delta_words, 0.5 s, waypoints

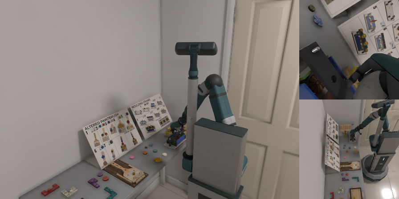R 186 798 1440, 18 96 23, -79 0 62, 17, tips 15 24 124, 15 69 126, 6 45 63. Base. Camera 870, -1 33 94, 100 3 0

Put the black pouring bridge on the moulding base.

R down 1 tipaway 0 open 12t500491500i500510500m500499505 B500500500
